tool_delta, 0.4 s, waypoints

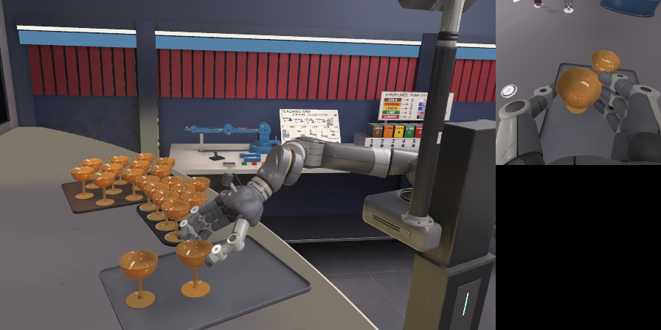R -88 435 804, -66 57 -48, -58 0 81, 75, tips 0 -49 176, 30 43 178, 0 50 179, -30 43 178. Base. Camera 575, 1 29 96, 100 -3 0

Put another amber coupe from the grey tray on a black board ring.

R466561428481499513485t500506499i500499500m500492499r500500500 B500500500
